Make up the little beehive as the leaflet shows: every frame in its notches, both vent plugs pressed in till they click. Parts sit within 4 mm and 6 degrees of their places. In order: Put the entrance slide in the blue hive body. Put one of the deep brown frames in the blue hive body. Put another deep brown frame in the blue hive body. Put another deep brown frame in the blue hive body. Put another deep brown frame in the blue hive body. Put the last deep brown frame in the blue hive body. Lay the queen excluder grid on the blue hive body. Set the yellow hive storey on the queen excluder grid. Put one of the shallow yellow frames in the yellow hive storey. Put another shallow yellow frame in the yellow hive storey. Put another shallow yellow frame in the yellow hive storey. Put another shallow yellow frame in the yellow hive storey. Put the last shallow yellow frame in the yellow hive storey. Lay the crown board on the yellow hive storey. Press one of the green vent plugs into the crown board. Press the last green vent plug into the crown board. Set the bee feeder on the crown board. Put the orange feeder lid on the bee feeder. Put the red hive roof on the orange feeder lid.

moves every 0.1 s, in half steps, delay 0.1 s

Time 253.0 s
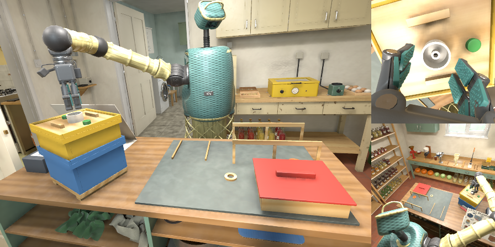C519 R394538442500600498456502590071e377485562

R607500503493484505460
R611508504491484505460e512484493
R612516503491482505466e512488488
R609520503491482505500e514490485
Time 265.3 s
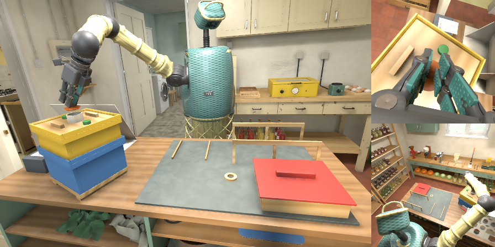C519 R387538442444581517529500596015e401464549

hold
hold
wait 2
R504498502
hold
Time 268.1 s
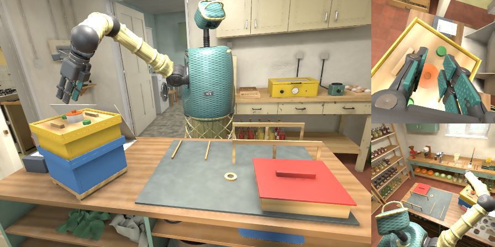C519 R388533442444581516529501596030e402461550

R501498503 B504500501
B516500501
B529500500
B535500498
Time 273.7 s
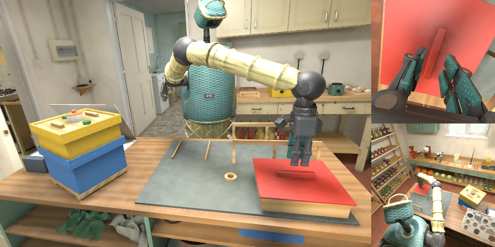C519 R587589399500600500521499598034e502501479

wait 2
R500500500
R500500500
R498500499
hold
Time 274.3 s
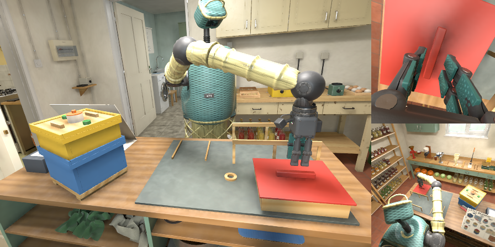C519 R587589399500600500521500598034e501501479

hold
R499500502
hold
R500510500
R500526500501500498500
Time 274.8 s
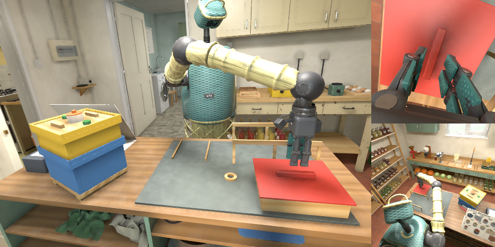C519 R586589399500600500521500598034e501502479

R500542500
R498548499503500499500
R500542500
R502530501
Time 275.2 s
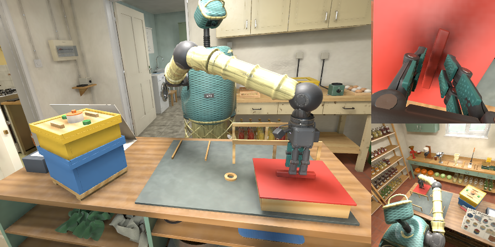C519 R586599399501600502521498598034e502507477

R501520503
R499516502
R500512500
hold
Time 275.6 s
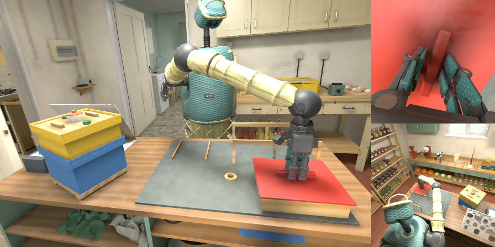C519 R586603399501600502521498598034e502508477

hold
R500498500500500500475
hold
hold
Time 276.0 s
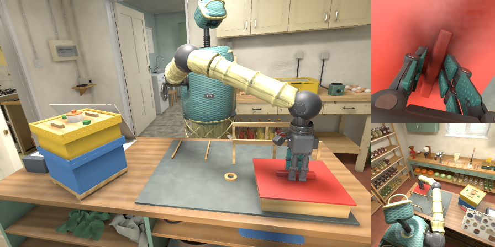C519 R586603399501600502521498598017e502509477

hold
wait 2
R499480502e491494500
R495456502
R476430504498502499500
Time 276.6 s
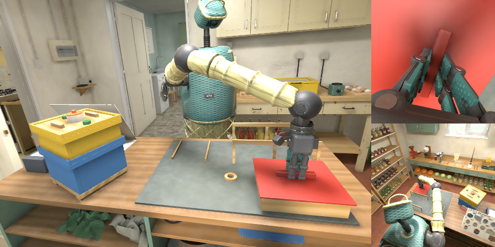C519 R586600399501600502521498598018e501507477

R455416512500504500500
R428420516500506500500
R413432520e411436515
R403442522502506501500e403444518
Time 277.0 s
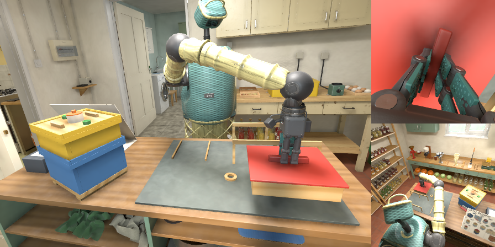C519 R575585401501600501524499597018e487492480

R400448523502506501500
R400450523502506501500
R399452525502506501500
R399454525502506501500e409460532
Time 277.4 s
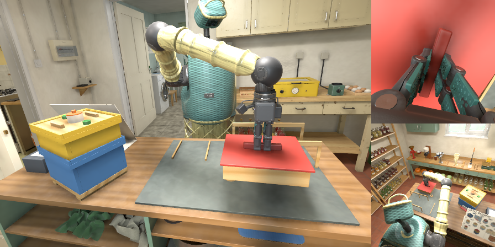C519 R554575406501600501527499596018e467481486

R399454525501506498500e408466534
R398454522501506498500e411468537
R398454522502506501500e417468540
R400454523501506503500e422470543
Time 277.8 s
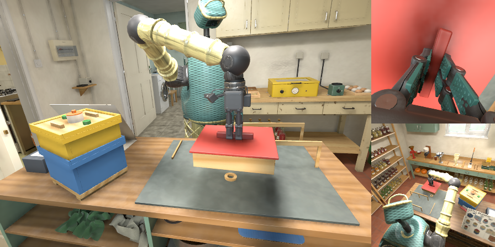C519 R533565411502600501531499595018e448474494

R398454522501506503500
R398454522500506500500
R398452522500506500500e422478551
R399452525500506500500e425484551
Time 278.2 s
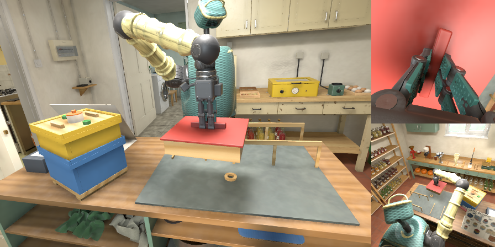C519 R511556415501600501535499594018e431468505

R400454523502506501500e428486552
R401454521502506501500e433486552
R401454521500508500500e437488554
R400454523499508502500e437492557
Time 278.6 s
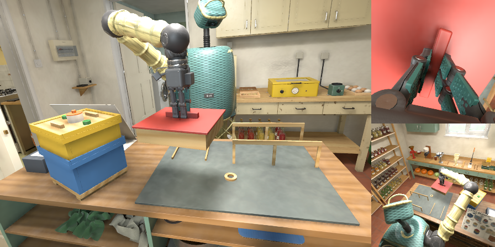C519 R489547420501600501539499592018e416465516

R399454525499506502500
R400452523500506500500
R401454521502506501500
R398454522502506501500e446504552
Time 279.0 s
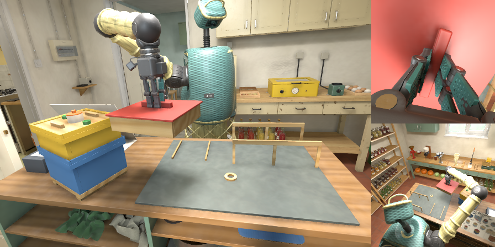C519 R468538425501600500544499590018e404464528

R400454523499506502500e446508552
R398454522499506502500
R400454523500506500500
R403452522500506500500e459508549
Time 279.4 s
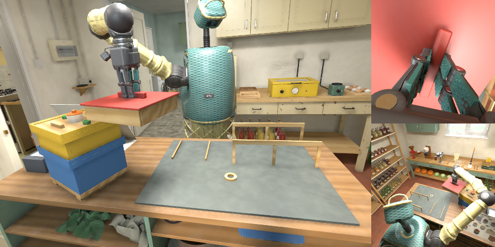C519 R446529429501600500547500588018e393465540

R400452523499506502500e461510545
R400454523499506502500e465508545
R398454522500506500500e469508543
R400456523502506501500e470512539
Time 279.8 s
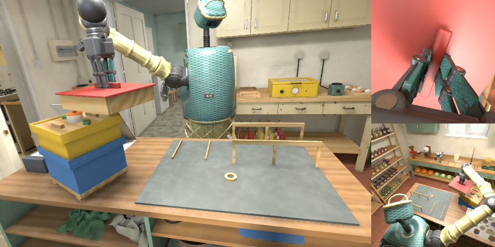C519 R425520434501600499551500586018e385468550

R400460523501506503500
R398468524499508502500
R398474524500508500500
R407492522500506500500e472524526
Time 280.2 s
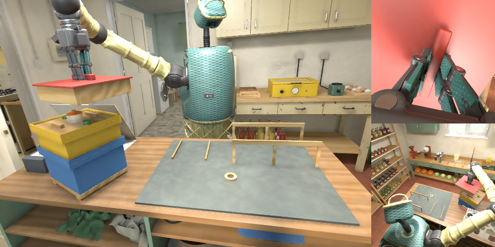C519 R403513439501600499555500583018e379470557

R425514517
R454538509
R480550506500502500500
R496544503
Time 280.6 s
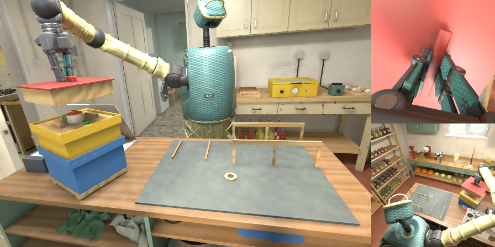C519 R389518442501600499557500582018e374476561

R502530501
R504514502
hold
hold
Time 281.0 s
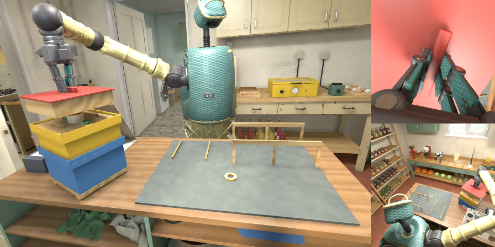C519 R388524442501600499557500582018e373478562

hold
hold
hold
R504494502
R506494501
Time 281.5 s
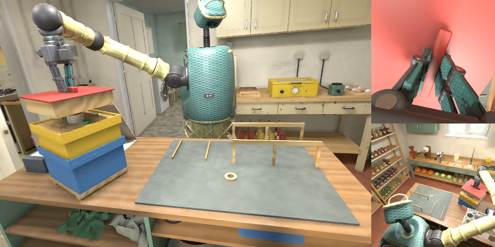C519 R389524442501600499557500582018e373477562

hold
hold
hold
R501506503502500501500
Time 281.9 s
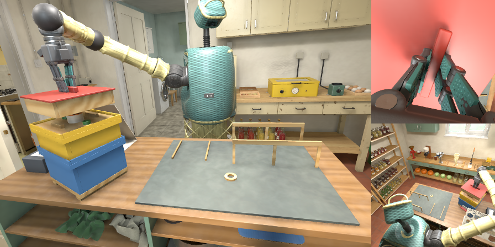C519 R389524442501600499557500582018e373477561

R501516503
R502530501e493516497
R502536501e490520497
R502532501501500498500
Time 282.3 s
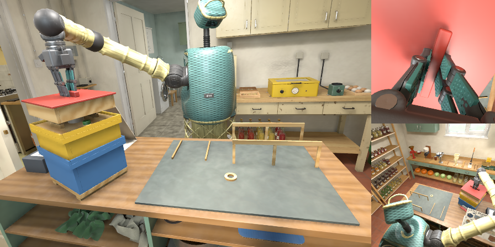C519 R389531442500600500557499582018e372480561

R502522501
R504518502
R504514502
R502512501
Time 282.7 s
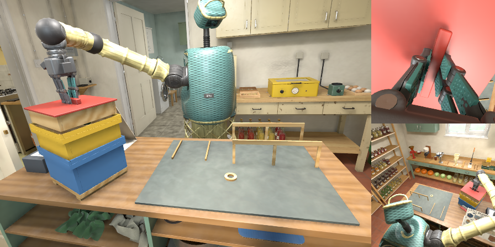C519 R389536442501600501557499582018e371482561

R502514501499500502514
R502508501
R504500502
hold
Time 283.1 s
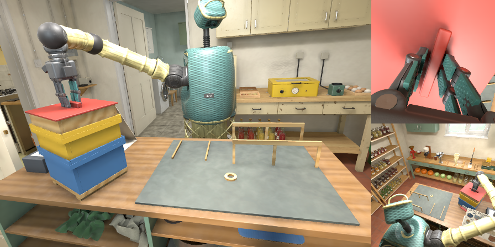C519 R389538442500600500557500582032e371482561

hold
hold
hold
R502474501
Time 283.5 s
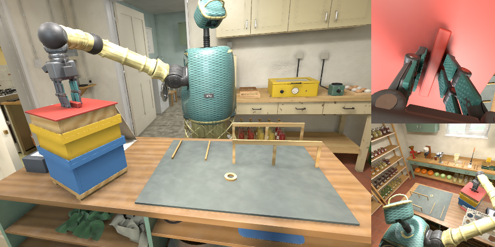C519 R389538442500600500557499582032e371482561

R502448501500500500540
R502424501500500500540e512478497
R504414502502500501540e515476496
R510408507500500500540
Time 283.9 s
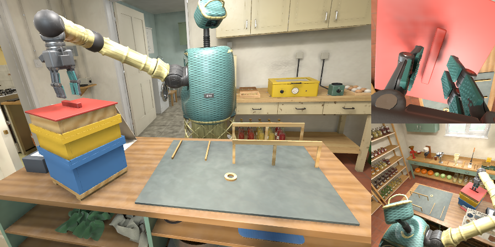C519 R389524442501600501557499582068e373478561

R520412518500500500540
R536428540500500500528
R551450555
R552470558e489496541
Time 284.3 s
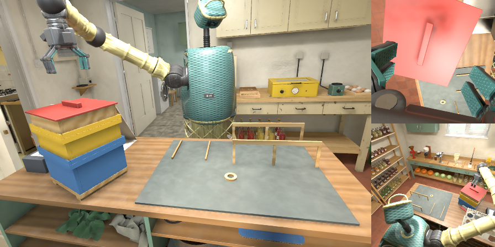C519 R396509450501600500557500582112e375472567

R546482553e488502534
R535490539e491504524
R525492525
R514496513
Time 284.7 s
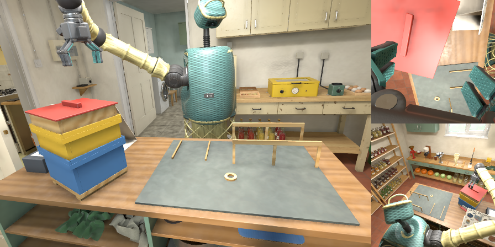C519 R403506459500600500557500582112e373473573

hold
hold
hold
hold
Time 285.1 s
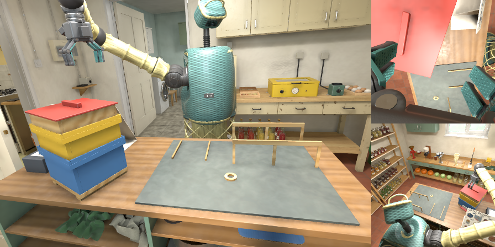C519 R403506459501600500557499582112e373473573

hold
hold
hold
hold
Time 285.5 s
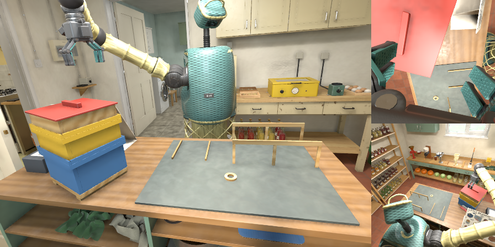C519 R404506459501600501557499582112e373473573

hold
hold
hold
hold
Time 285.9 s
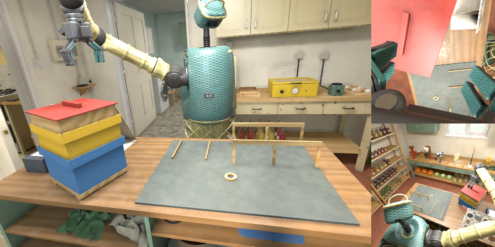C519 R404506459501600501557499582112e373473573

done
